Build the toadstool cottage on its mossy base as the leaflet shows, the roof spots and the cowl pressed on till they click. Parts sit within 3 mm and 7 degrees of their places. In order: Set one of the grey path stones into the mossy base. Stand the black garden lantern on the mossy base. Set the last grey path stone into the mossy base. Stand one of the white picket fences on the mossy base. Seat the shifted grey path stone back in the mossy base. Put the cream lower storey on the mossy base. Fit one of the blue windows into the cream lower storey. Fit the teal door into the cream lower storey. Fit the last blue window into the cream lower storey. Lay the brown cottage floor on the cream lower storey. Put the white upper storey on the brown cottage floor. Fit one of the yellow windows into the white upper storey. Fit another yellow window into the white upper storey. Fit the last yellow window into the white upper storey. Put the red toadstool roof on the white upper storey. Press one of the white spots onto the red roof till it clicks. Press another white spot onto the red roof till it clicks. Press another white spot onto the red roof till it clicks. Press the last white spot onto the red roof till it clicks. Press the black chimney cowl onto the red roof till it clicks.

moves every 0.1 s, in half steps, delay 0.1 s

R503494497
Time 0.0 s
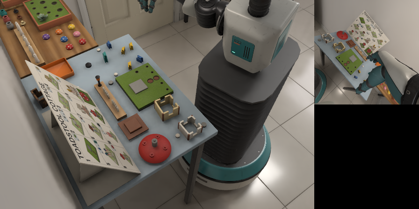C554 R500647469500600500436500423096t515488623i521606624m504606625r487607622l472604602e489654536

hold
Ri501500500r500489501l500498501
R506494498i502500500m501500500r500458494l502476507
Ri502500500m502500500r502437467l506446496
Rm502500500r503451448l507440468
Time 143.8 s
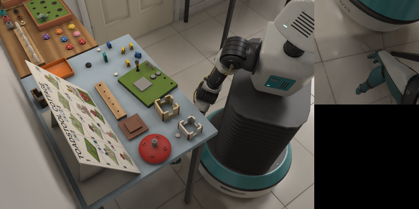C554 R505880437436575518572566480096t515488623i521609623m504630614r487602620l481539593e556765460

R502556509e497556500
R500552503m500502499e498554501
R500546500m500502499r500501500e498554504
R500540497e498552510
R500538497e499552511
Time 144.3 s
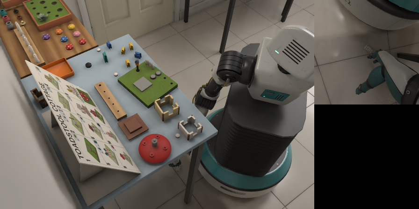C554 R506893438437575518573566480096t515488623i521609623m504633613r487603620l481539593e556777461

R498532494m500501500r500501500e497548515
R497518490498500501500e498540523
R497504490m500501500
Rm500502500r500501500
R497494497498500501500
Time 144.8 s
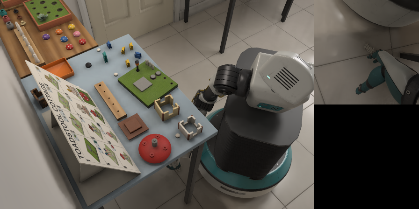C554 R505899436437575518573566480096t515488623i521609623m504635613r487604620l481539593e555787465

Rm500502499
Rm500503499r500501500
Rm500498502r500502500
Rm500502499r500504499
Rm500503498
Rr500503499
Rm500502499
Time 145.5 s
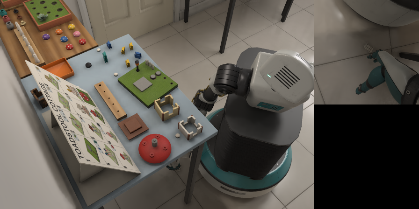C554 R505899436436575518572566480096t515488623i521609623m504639612r487609620l481539593e555787465

Rm500502499
Rr500501500
Rm500502499
Rr500501500
Rm500502499r500501500
hold
Rm500502499r500501500
Rr500501500
Rm500502499r500501500
Rm500502499r500502500
Rm500502499
Rm500502498r500502500
Rm500503498
Rm500502498
Rm500502498
Rm500502498
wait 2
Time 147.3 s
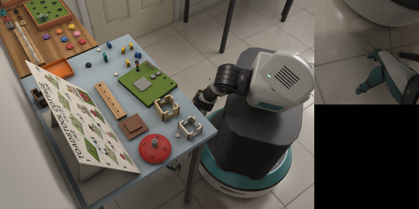C554 R505899436436575518572566480096t515487623i521609623m504653603r487616619l481539593e555787465

Rm500501499
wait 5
Rr500496502
hold
Rr500497501
hold
Rr500499500
Rr500499500
Rr500498500
hold
hold
R501502502499502496500
R500510503498504488500
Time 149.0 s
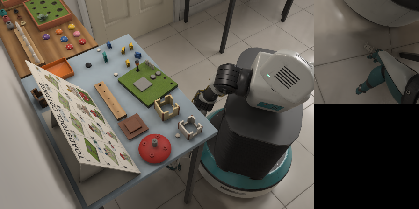C554 R505899436436575518572566480096t515488623i521609623m504653602r487609621l481539593e555787465

R498518504497504481500
R498522504496504477500
R501524504497504474500
R500524503497506474500
R500520503496506477500
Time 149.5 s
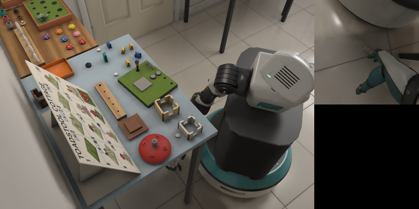C554 R505903437447583518580556477096t515488623i521609623m504653602r487609621l481539593e549788460

R498514504497504484500
R500506503498502491500
hold
hold
hold
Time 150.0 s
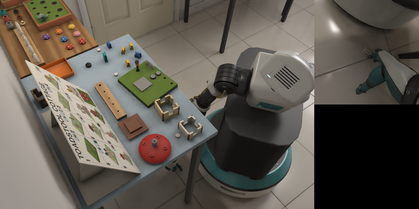C554 R506908438460590518586544473096t515488623i521609623m504653602r487609621l481539593e543788452

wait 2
R503496503
R504498507
R505500512
R505500512
R505500512
R506500513
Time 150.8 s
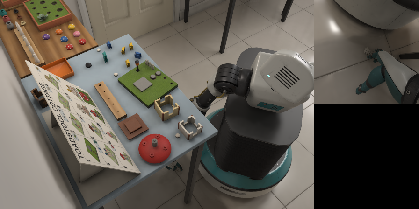C554 R506909439460590518586544473096t515488623i521609623m504653602r487609621l481539593e544788452

R506500513
R505500512
R505500512
R505500512
R505502512
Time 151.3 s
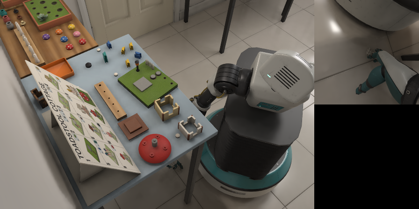C554 R507910442460590518586544473096t515488623i521609623m504653602r487609621l481539593e544788453

R502504506
R501508502
R502508499
R500508500
R500508500
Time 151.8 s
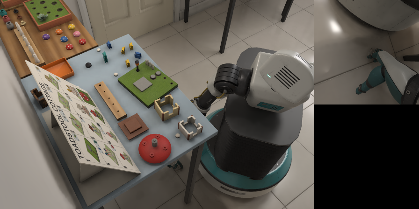C554 R508912444460590518586544473096t515488623i521609623m504653602r487609621l481539593e543789450

R500510500
R502508499
R501494502
R501494502m499501499
R501494502
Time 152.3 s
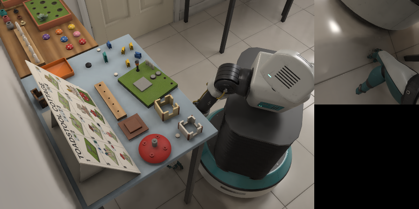C554 R508914444461590517586542473096t515488623i521609623m505653602r488609621l481539593e541789443

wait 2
Rm500499501
Rm500497504
Rm500495505
Rm500495505
Rm500495505
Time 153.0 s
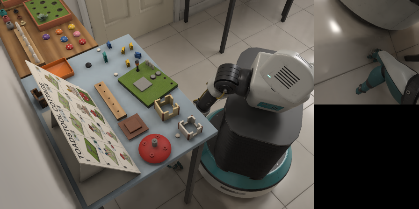C554 R508914444460590518586543473096t515488623i521609623m504652604r487609621l481539593e542789445

Rm501495505
hold
hold
Rm500496504
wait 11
Ri501503499r500504499
hold
Rr500504499
Ri500502499r499504498
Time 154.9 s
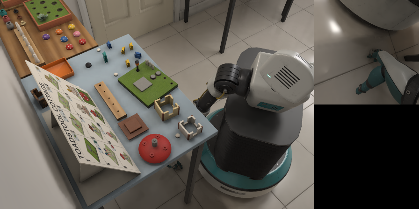C554 R508914444461590517586543473096t515488623i522611622m504650606r487612620l481539593e542789445

Ri500502499r499505498
Ri500503499
Ri501505497r499504498
Ri501506497r500504498
Ri501502499r500503498
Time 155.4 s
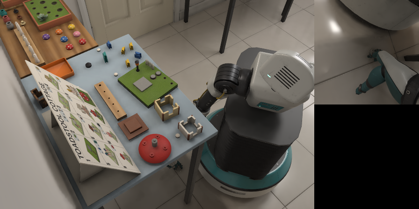C554 R507914444460590517586543473096t515487623i522612622m505651605r486614619l481539593e542789445

Rr501502499
Ri501502499
Rr501500500
Rr502499501
Rr502498502
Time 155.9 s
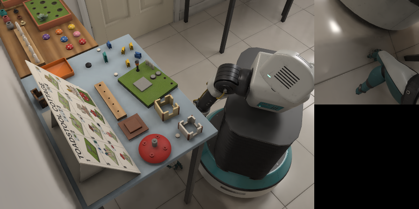C554 R508914444460590517586543473096t515487623i522611622m505651605r487615619l481539593e542789445

R501494502i499503499r500498502
R501492502r499499501
R500488500i498503499r498501499
R500488500i498503498
R500486500500500500500i499503498r498502498
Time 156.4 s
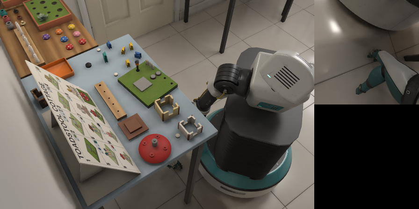C554 R508913444460590518586543473096t515488623i521612622m504649607r487612621l481539593e543789447

R501484502i501503499m500497502r499502498
R501480502i502503499m500499501r500501499
R501482502r501500500
R500484500i501501499
R500488500
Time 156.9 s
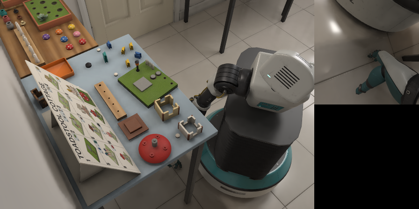C554 R508910444460590518586543473096t515488623i522614621m504646610r486614619l481539593e544788454

R500490500i500502499
Ri500503499
hold
hold
Ri499497501m500505495r501496502
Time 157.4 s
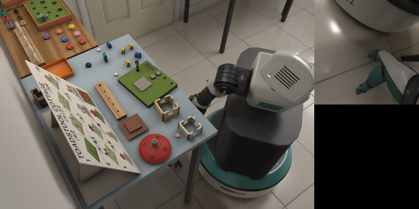C554 R508908444460590518586543473096t515488623i522614621m504646610r487614619l481539593e544788456

hold
Rm500505495
Ri500498501m500504496
Ri500498501
Ri500498501
Ri500498501
Ri500498501
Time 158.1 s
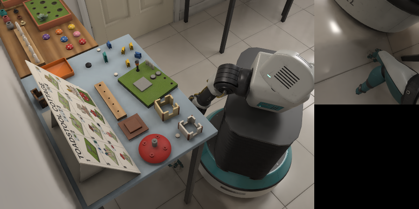C554 R508908444460590518586543473096t515488623i521609623m504654602r488610621l481539593e544788456

hold
Ri500501500
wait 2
R495500488499500498500
R491502479499500496500
R487504472498500494500
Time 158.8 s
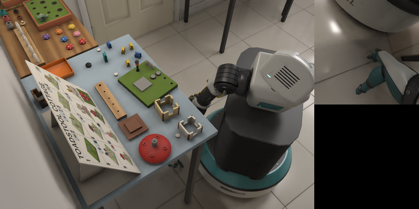C554 R508909443461590517586543473096t515487623i521608624m504654602r488610621l481539593e544788455

R488502476498500494500
R493500482499500496500
hold
hold
hold
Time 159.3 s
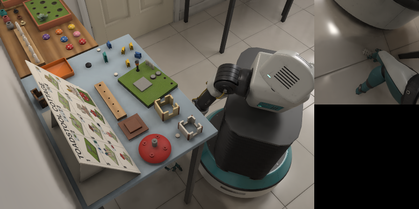C554 R505910438464592517588539472096t515487623i521608624m504654602r488610621l481539593e540788446

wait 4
R502494499
hold
hold
R501496502
hold
R500486500
R500466500
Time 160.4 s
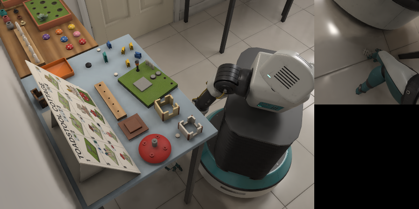C554 R505910438464592517588539473096t515487623i521608624m504654602r488610621l481539593e540788447

R500442503
R500422503
R498418501
R500428500
R500452500
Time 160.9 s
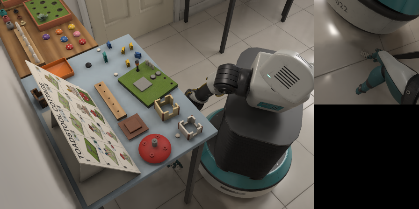C554 R505899439464592517588539473096t515487623i521607624m504654602r488610621l481539593e541783466

R500474500
hold
hold
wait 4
Ri501500500m500494506r500492502
Ri502499500m501479516r500461498l501498496
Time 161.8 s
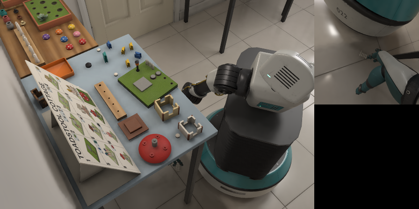C554 R505891438464592517588539473096t515487623i521607624m504654602r488610621l481539593e540780472

Rm502463520r502435473l502496482
Ri502500500m502463515r502446451l500499472
Rm501475507r503474451l497503475
Ri501503499
hold
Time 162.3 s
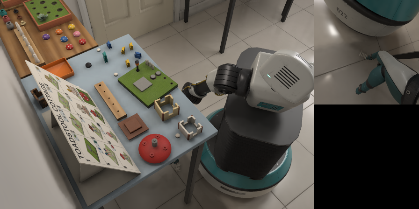C554 R505891438464592517588539473096t515488623i523603625m506610625r490540576l481537565e540780472

Rr500500497l500500499
Rl500500499
B501501497
B504506486
B509514470
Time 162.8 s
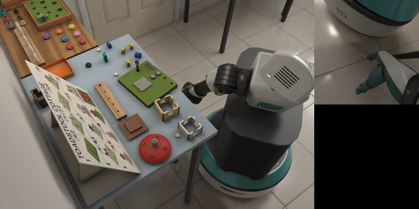C554 R505891439464592517588539472096t515488623i524604625m506606626r490540567l479539560e540780472

B514522453
B518527441
B521531432
B523532428
B523531429
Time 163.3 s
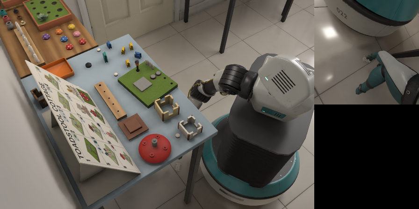C554 R514891449468592523581539456096t515488623i524604625m506606626r490540566l479539560e553780474

B521529435
R500498500 B516524446
B512519458
B507511475
hold
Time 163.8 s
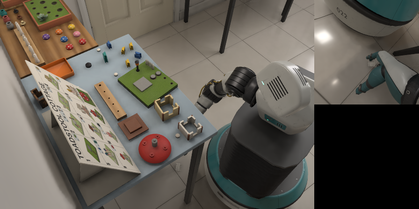C554 R524891457473592529570539440096t515488623i524604625m506606626r490540566l479539560e568780474

hold
hold
hold
hold
hold
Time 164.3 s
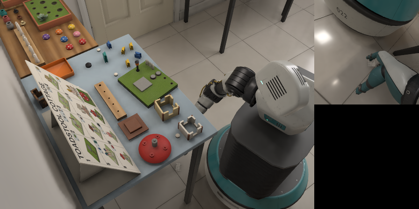C554 R524891457474592529570539440096t515488623i524604625m506606626r490540566l479539560e569780474

hold
R502498496498502501500
R502500490494508502500
R503504479488514502500
R504506468484520503500
R505506459480528504500
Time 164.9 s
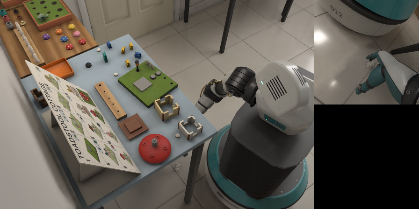C554 R525892455475593526566537434096t515488623i524604625m506606626r490540566l479539560e570780474

R506506451475536505500
R502506446471544506500
R497504440468552506500
R493500441465560505500
R487496443465566505500
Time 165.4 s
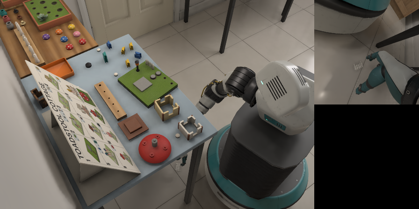C554 R525894443477596515541523412096t515488623i524604625m506606626r490540566l479539560e571780474

R482492450467572504500
R477490460469578503500
R473490473469582500500
R470490486472586500500
R472492500475588498500
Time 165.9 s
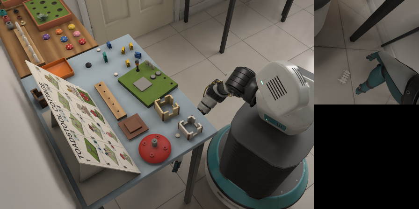C554 R520894431480598500474495404096t515488623i524604625m506606626r490540566l479539560e573780475

R476494512478588495500
R482496525481588493500
R490500535485586492500
R499502543490582491500
R508506548493576488500
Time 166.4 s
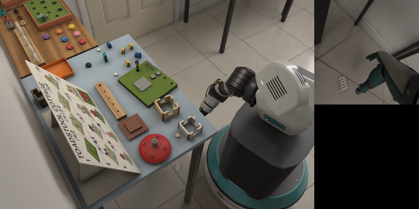C554 R515894436484599497416485448096t515488623i524604625m506606626r490540566l479539560e576780475

R517508548494572487500
R523510546497564487500
R526508541498556488500
R527506535498548488500
R526504528499540490500
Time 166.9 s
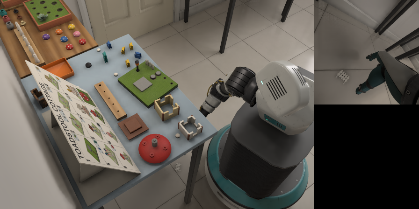C554 R520896447494600499400494501096t515488623i524604625m506606626r490540566l479539560e578780475

R521504522501530492500
R517502514501520494500
R509500508500510497500
hold
hold
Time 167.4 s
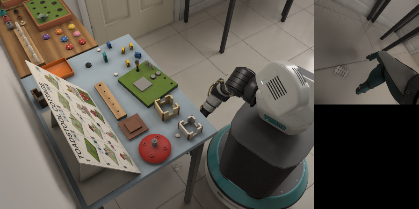C554 R524898451499600500402499520096t515488623i524604625m506606626r490540566l479539560e579780475

hold
hold
hold
R498496501
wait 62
R499506493t500508502i500496501m500495500
R500516484t500517502i500488501m500488500
R500524474t500515501i500490500m500489500
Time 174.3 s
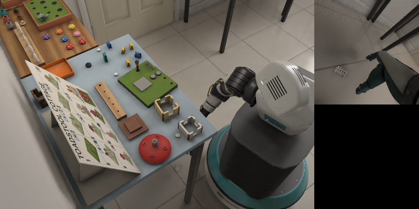C554 R524898451499600500402499520096t515489623i524602625m506605626r490540566l479539560e579780475

R501530470500498500500t500510500i500494499m500489500
R502534467t500509499i500493499m500488500
R500534469t500512500i500490500m500488500
R500532469501498502500t500512500i500490500m500488500
R500532469t500504500i500490500m500495500
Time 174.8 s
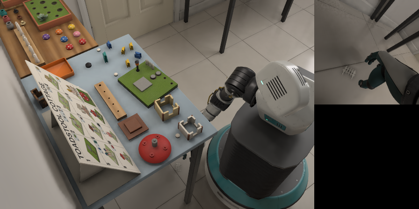C554 R524906444499600500402499519059t515511624i523586626m506585626r490540566l479539560e577786464

R502534467500498500500t500502500i500496500m500495500
R500534469500498500500t500498500m500499500
R501528476t500504499i500498499m500497499r500500499l500500499
R502520480t500502500i500497500m500498500l500500499
R501508489t500504500i500497500m500497500
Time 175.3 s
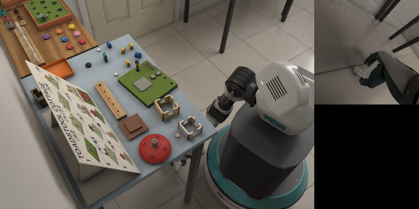C554 R524915437499600500402499518046t515516624i523577626m506577625r490540566l479539560e573791449

Rt500499500i501500500m500500501l500500501
R500496500t500499500i501500500m501500500r500501500
Rt500499500m500500499
Rm500500499
Ri499500500
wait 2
R500500500t500502500i500498500
R500504500t500507499i500496499m500498500r500500499l501500498
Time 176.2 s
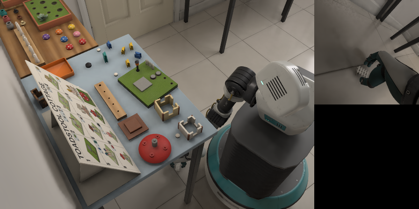C554 R524916436499600500402499518043t515518624i523575626m506575625r490541566l478539560e572792446

R500508500t500502500i500499500m500500501r500500501l501500500
R500508503t500501500i500499500m500497500r500500501
R500506500500502500500t500502500i500499500m500499500r500500501
R502504499t500500501i500499500m500498500
R502502496500500500500t500504500i500498500m500498500r500500499l500500499e467500439
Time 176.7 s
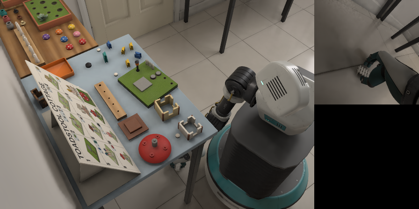C554 R524919436499600500402499518036t515522624i523573625m506573625r490540566l479539560e568793439

Rt500499500i500500501m500499500r500499500e471498446
R503496500i500501500r500499500e506500511
R504496499i500501500r500500501e521502535
Rr500501500e516502526
hold
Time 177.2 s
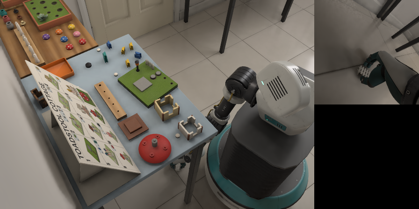C554 R524919436500600500402500518035t515522624i524572625m506572625r490540566l479539559e566793435

Rl500500501
Ri501501500
R503496497500500500500t500504500i500496500m500495500
R503494497
hold
R503492500t501505500i500495500m500495500
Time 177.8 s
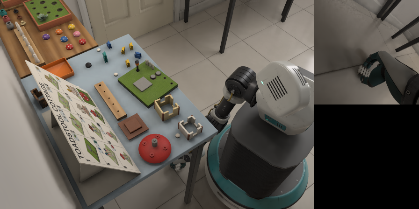C554 R524919435500600500402500518032t514523624i524571625m506569625r490541566l479539560e567793436

Rt501504500i500495500m500495500
Rt500504500i500495500m500495500
R500496500t500499500i500497500m500495500
R500498500i500500499m500495500
Ri500501500m500495500
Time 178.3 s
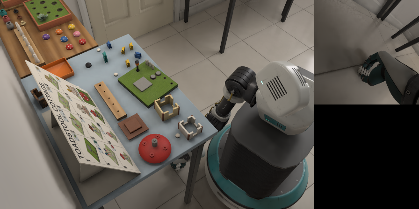C554 R524919435499600500402500518022t515527625i524565626m506563625r490541566l479539560e568793439

Rt501507499i500497499m500500499l500500499
Rt501512498i500495499m500499499r500500497l500500497
hold
Rt500508498m500497499r500500497l501500497
Rr500500497l501501498
